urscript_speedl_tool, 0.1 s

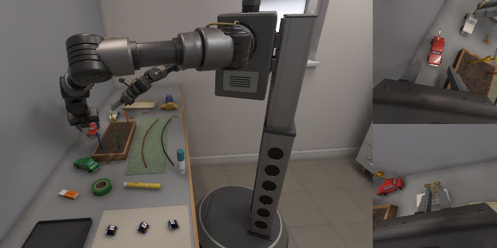R -414 465 1077, -82 56 -11, -13 0 99, 18. L -450 455 837, -18 82 54, 95 0 32, 64. Base. Camera 520, -1 48 88, 100 3 0

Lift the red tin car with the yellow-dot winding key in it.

speedl(in_tool([0.000, -0.005, -0.123, 0.00, 0.00, 0.00]), a=5) # right
rq_move(214) # right
speedl(in_tool([0.000, 0.000, 0.000, 0.00, 0.00, 0.00]), a=5) # left
rq_move(106) # left
set_base([0.000, 0.000, 0.00])
